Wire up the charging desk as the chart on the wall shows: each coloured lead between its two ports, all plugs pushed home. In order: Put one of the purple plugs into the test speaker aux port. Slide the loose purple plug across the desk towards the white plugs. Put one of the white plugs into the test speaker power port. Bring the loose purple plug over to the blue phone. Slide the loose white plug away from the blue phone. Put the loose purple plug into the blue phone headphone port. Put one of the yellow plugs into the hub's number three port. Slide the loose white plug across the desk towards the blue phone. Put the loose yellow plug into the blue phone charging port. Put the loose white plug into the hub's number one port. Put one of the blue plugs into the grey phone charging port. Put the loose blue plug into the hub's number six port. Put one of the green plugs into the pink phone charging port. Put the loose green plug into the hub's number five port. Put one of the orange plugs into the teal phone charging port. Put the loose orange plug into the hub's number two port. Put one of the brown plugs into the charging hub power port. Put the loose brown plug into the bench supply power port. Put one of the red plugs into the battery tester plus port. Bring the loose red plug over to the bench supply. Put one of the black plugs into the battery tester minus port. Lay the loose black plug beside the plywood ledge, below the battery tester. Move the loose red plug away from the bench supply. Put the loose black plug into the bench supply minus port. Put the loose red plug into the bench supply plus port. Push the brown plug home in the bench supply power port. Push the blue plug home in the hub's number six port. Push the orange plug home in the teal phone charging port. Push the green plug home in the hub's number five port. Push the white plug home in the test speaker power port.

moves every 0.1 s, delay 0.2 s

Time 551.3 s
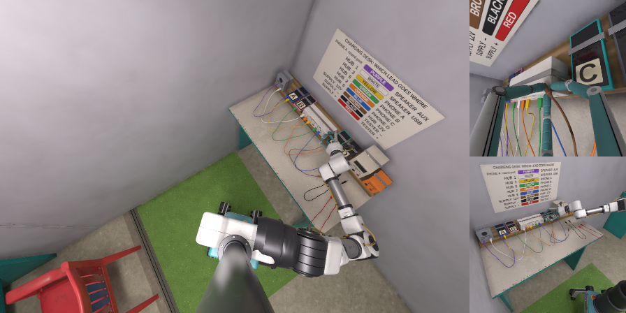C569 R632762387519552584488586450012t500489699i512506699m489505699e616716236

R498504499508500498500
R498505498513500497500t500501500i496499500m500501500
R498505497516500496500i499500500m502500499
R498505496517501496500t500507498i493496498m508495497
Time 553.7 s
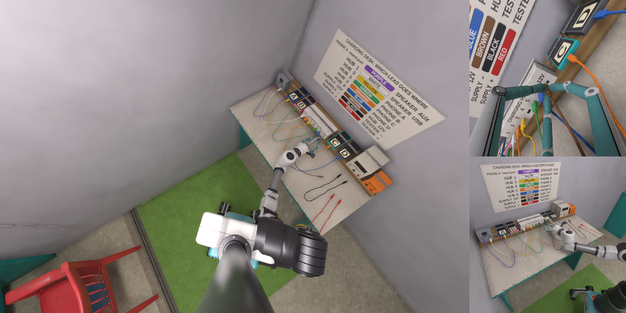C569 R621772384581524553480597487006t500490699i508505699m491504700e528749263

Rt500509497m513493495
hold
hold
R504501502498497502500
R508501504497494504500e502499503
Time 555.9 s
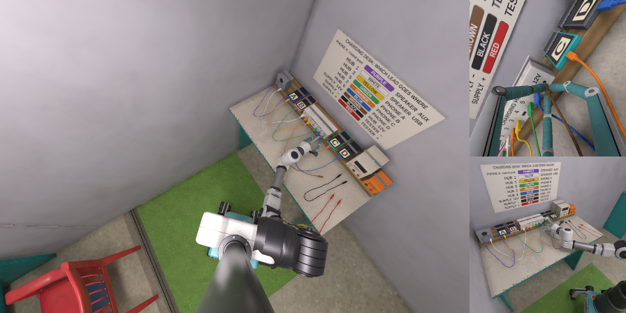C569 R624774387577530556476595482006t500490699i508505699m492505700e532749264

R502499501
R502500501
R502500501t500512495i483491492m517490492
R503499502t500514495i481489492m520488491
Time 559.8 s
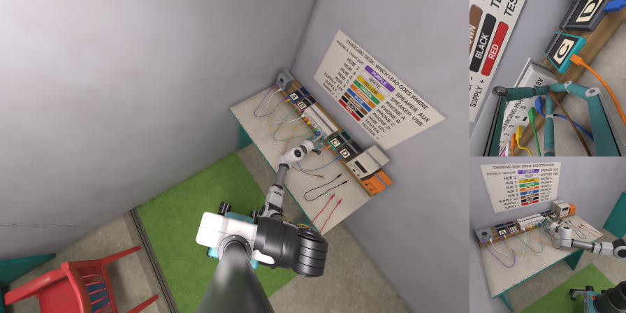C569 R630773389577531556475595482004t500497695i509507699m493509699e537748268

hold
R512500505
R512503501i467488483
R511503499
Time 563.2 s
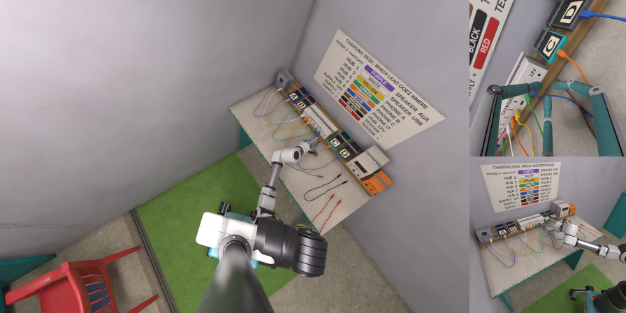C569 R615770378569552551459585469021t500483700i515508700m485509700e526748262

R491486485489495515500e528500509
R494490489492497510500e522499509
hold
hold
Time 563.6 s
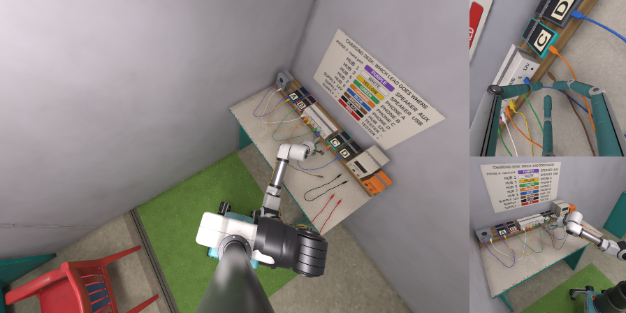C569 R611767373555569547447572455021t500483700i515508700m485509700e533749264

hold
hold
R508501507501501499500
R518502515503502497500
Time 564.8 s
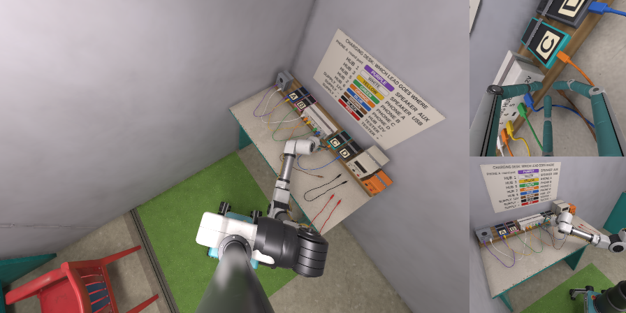C569 R625779384561565546448576461021t500483700i515508700m485509700e543747270

R499509499t500506500i495497500m505498500
R498505499m505498500
R499504500t500502500i498500500m501501500
R499503500t500504498i494498498m506498498
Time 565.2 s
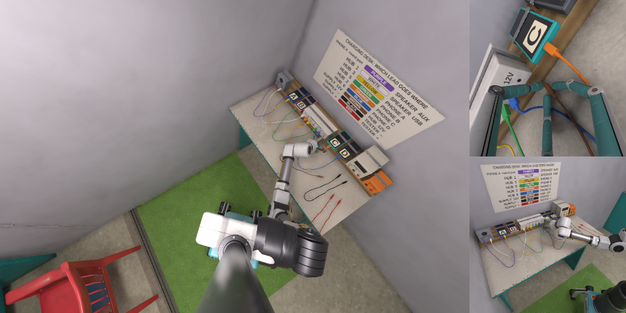C569 R625785385561564546449576461012t500487700i511506700m488505699e543747269

R499503500
hold
R499500499
R499498499
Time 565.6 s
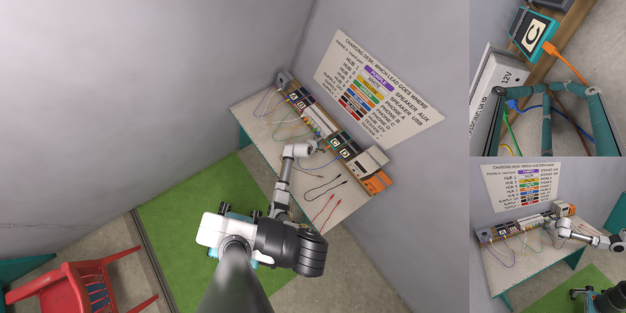C569 R625786385561564547449577461007t500491698i510503699m490503699e543747269

R499494499
R498490499t500501500
R496480498
R493474496
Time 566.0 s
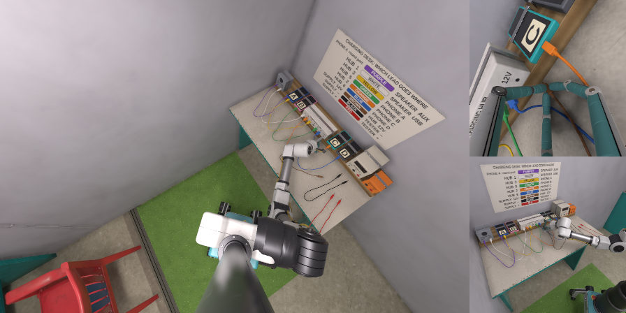C569 R625785384561565546448576461007t500492698i510504699m490503699e543747269

R493478496
hold
hold
hold
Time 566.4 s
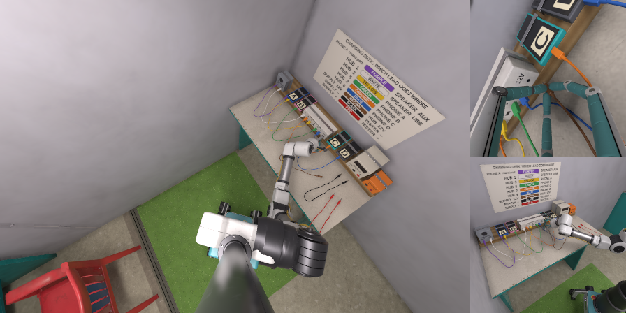C569 R624778384561564547449576461007t500492698i510504699m490504699e542747269

hold
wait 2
R499499499
hold
hold
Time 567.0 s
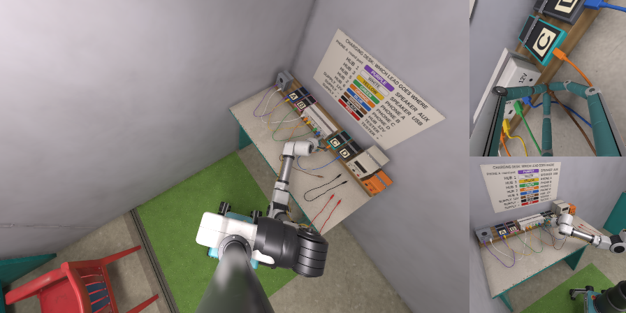C569 R623777383561565546449576461007t500492698i510504699m490504699e542747269

hold
R497491498499497500500
R495483497498494501500
R496475495497488502500
R497473495495483503500e525501494
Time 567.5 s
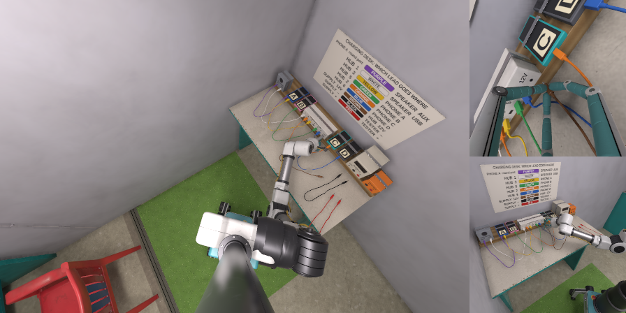C569 R623776383560565547449576460007t500492698i510504699m490504699e543748268

R502473497494480504500e543499492
R506475500493478504500e558495493
R512478503493478504500e569489494
R516480506493477504500e573483496
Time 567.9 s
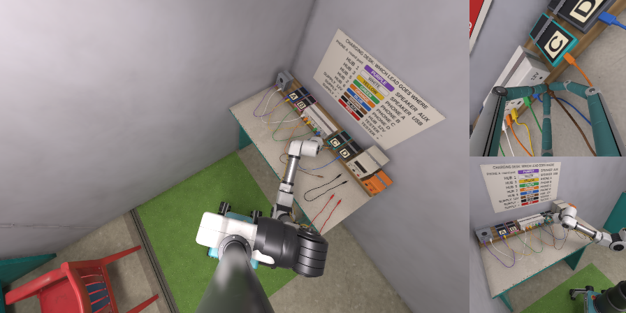C569 R622767383549569553455572447007t500492698i510504699m490504699e554748266

R519482508493477505500e575476498
R521483508493477505500e574470499
R523485508493478505500e572465500
R522487507494479504500e564463501
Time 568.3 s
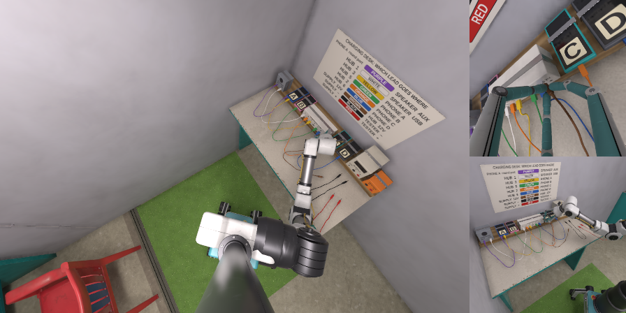C569 R626761385531576558468565431007t500492698i510504699m490504699e577741265

R517491505496485503500e545471502
Rt500501500m501500500
Rt500497501i502501501m498502501
Rt500501500i498499500m501500500
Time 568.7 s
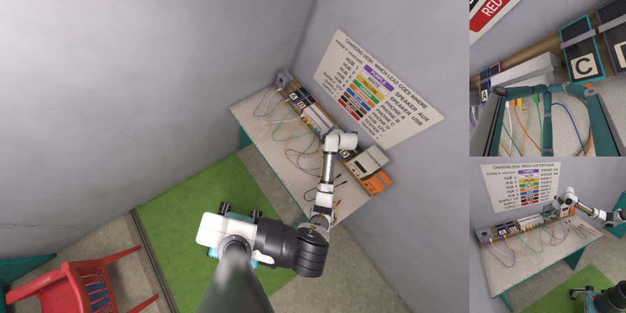C569 R632758388515580557481559422001t500492698i506503698m494503698e592732265

Rt500501500m502499500
hold
Rt500498501i503502501m498501501
Re507495499
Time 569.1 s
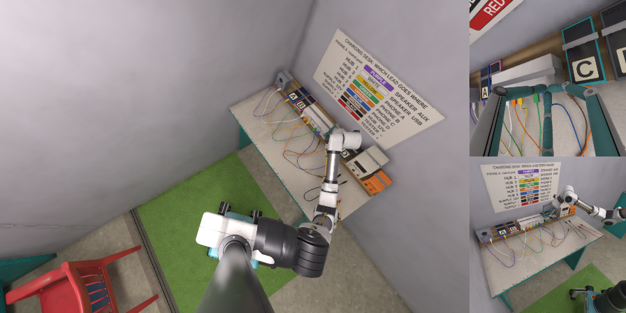C569 R632758388514581558482559421001t500492698i505503698m494503698e593732265

hold
R499499499
hold
hold
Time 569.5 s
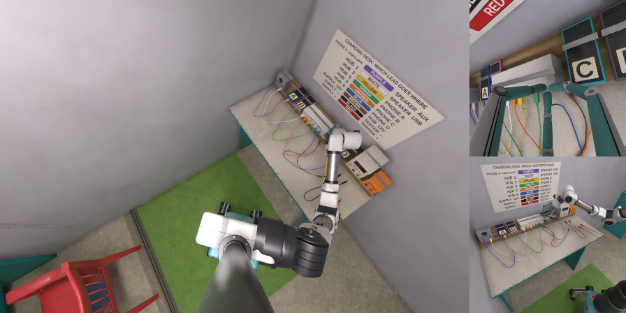C569 R632758388514581557482559421006t500490699i508505699m492504699e594731264

hold
R489500493503506499500t500497500i503502500m497502500e502504487
R479500486505511498500t500492500i507504500m493504500e499509474
R469504477508517496500e497514461
R467508472510519495500e487519460
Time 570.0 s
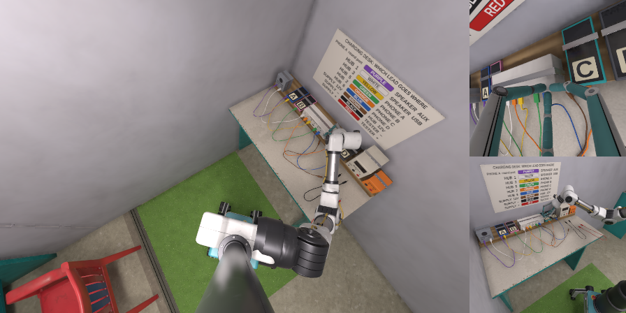C569 R631758387516580558480560423010t500489699i510506699m491505699e594732260

R468515470511520495500
R471519470511520496500
R475519472510519496500
R479517476509517496500
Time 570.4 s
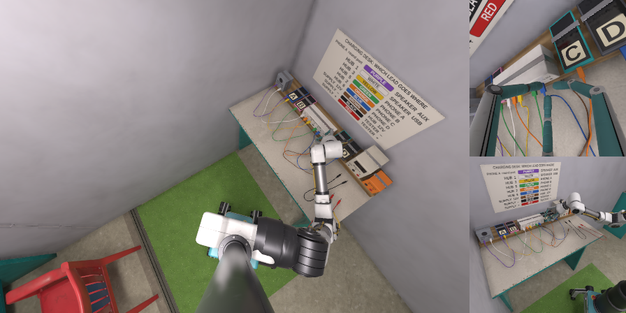C569 R622760379533572561468569436021t500483699i515509699m485508699e587740248

R486512484506511497500
hold
R498502497501502499500
hold
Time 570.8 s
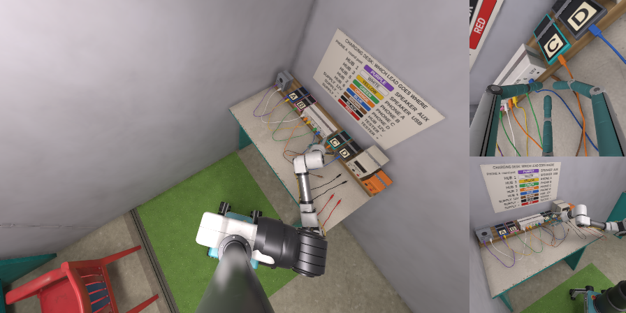C569 R617764371546565561460576449022t500483699i515509699m485508699e577746241

R499501499
hold
R502502504
R508503514e503497514
R515507527500499500500e506495524
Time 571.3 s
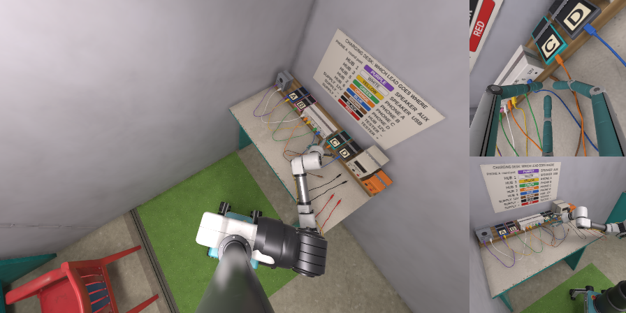C569 R617765371547564560460576449022t500483699i515509699m485508699e577746241

R522511539500498500500e509492534
R523524537e508493530
R519539525e503496518
R513547510e498500505
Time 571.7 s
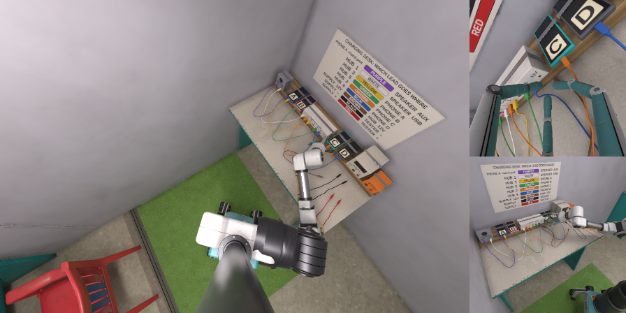C569 R623768380546565561461576449022t500483699i515509699m485508699e579744251

R508544500e496502497
R505533497
R502522497
R500513498t500505500i496499500m503498500
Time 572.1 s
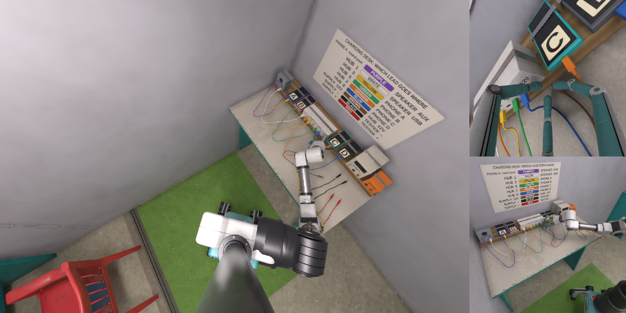C569 R627781385546565561461576448021t500483699i515508699m485508699e577745252

R499507498
R500505499t500505500i497500501m503499501
R500504499t500504500i497500501m504500501
Rt500500501i500502501m500502501
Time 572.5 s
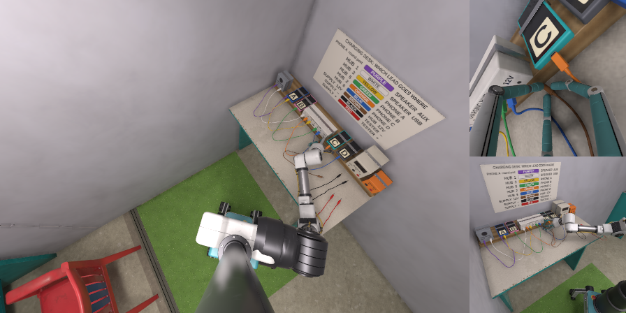C569 R628785384546565561461576448012t500487699i511505699m488505699e577745251

Rt500504499i495499499m505500499
R500502500m506500499
R500501500m506500499
R499497499
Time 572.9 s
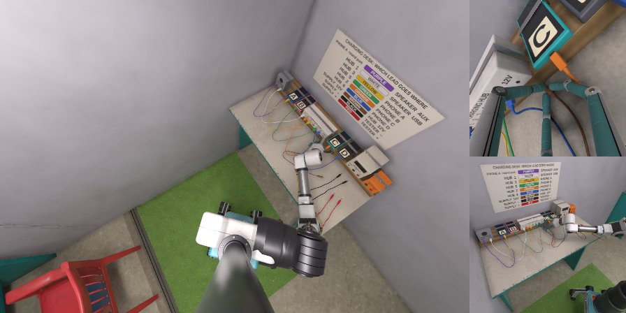C569 R628786384546564561461576449008t500491699i510503699m489503699e577745251

R498494499i495500499
R495487497
R490480496t500502500
R489480495
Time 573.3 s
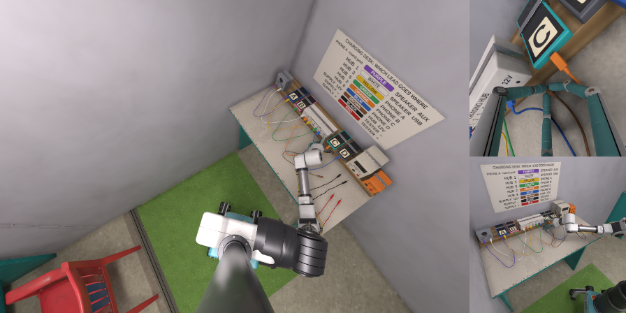C569 R628785384546565561461576448007t500492699i510504699m489504699e577745251

R491486496m506499498
R495494498
hold
Ri496499499m504499499
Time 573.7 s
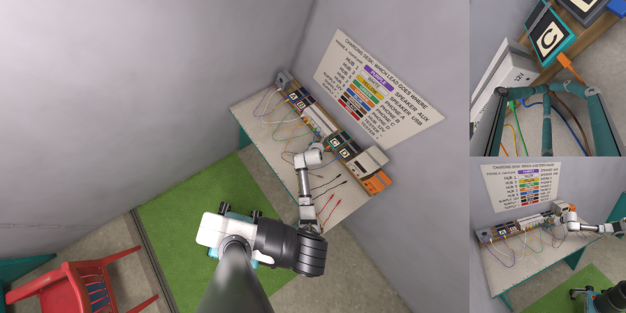C569 R625779383546565561461576449006t500493699i509504699m489504699e577745250

Rt500499500
R498498499
R497489498i497500499m504500499
R494476496500499500500t500501500i496499499m505499499e504498500
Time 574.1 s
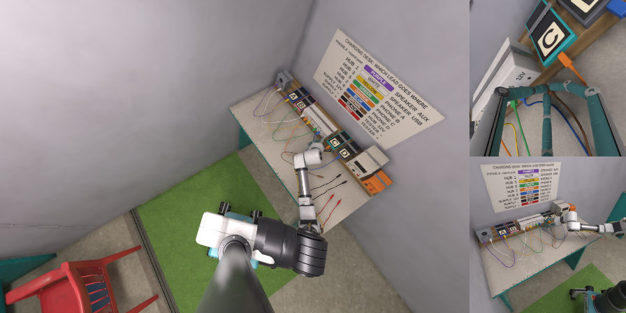C569 R625779383546565561461576449006t500493699i510504699m489504700e577745250

R493461495497496501500i495499498m506499498e514493502
R493452495494491502500e525487505
R501448500491487504500m505499498e540477514
R511452507489483506500i496499499m504499499e547469522
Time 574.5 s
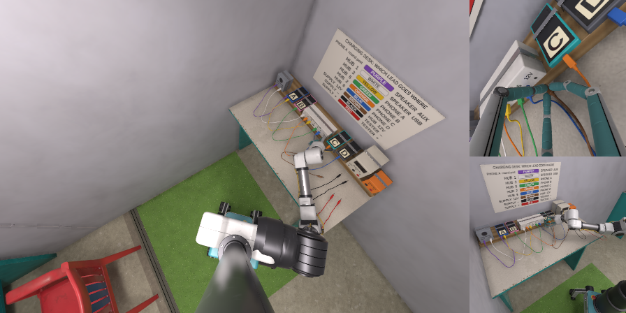C569 R623771382544566561462575447006t500493699i510504699m490504700e581743250

R525466515487481507500
R533482520488481507500e551457530
R528493516491487505500e538465522
hold
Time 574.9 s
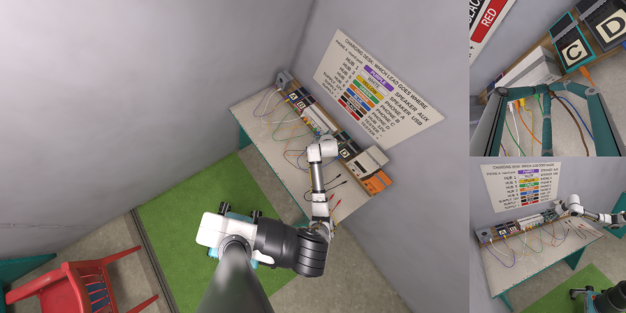C569 R627757385529575559469566431006t500493699i510504699m489504700e596733258

Rt500499500i497500499m504500499
R499499499500499500500m503500499
hold
Rt500501500i496499499m505499499
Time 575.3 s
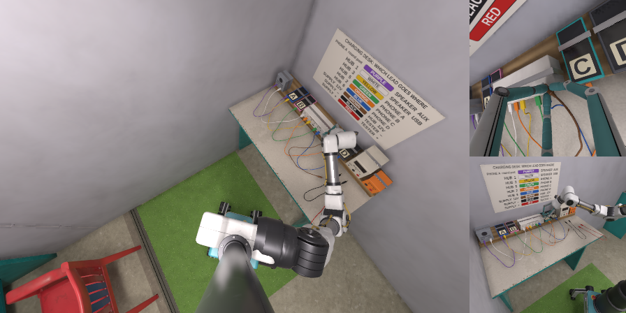C569 R631757388521580557473560425007t500493699i510504699m489505700e600728261

Ri495498498m506498498
R500502499500498500500t500502499
R502505498498495501500t500501499i495498499m505499498e512490497
R504508497497492501500e518485495
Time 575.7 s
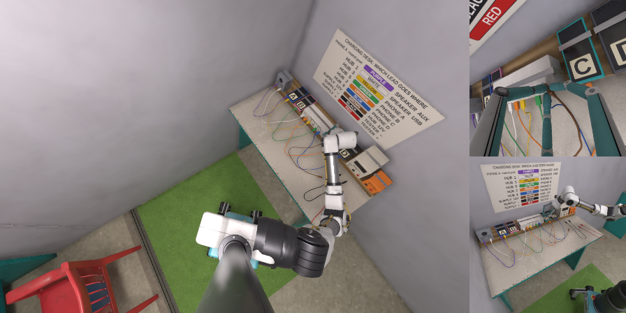C569 R631757388521580557474560425006t500493699i509504699m490504700e600727260

R505509497497491501500e521482495
R502509497498493501500i497499499m503499499e518485494
R500507497i500500499m500500501e514488494
R498506496503498499500t500499500i501501499m499501500e513491485
